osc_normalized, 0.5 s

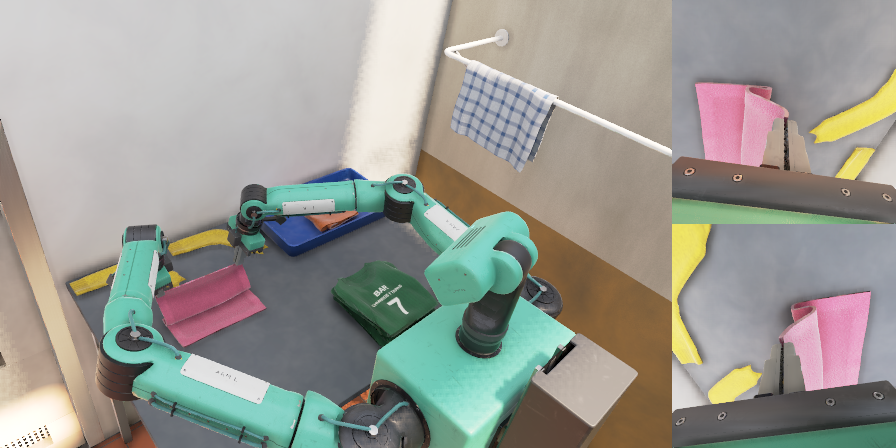R 744 49 111, 17 14 -97, -98 5 -17, 1. L 761 274 110, 17 -14 -97, 98 -5 18, 2. Base. Camera -193 639 1100, 56 -57 -61, -66 -75 9

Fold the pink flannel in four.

[0.203, -0.013, 0.082, 0.001, -0.092, 0.002, 1.00, 0.203, -0.016, 0.085, 0.002, -0.090, 0.004, 1.00, 0.000, 0.000, 0.000]
